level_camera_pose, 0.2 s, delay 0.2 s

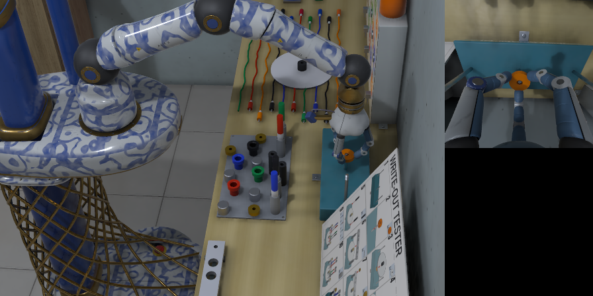R 214 1207 1248, -2 100 0, 58 1 82, 32, tips 0 -22 147, 21 12 146, -22 13 146. Base. Camera 1302, -5 68 73, 100 7 0
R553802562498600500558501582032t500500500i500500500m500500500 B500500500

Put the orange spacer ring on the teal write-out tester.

R553808562498600500558501582017t500509497i491493496m511493496
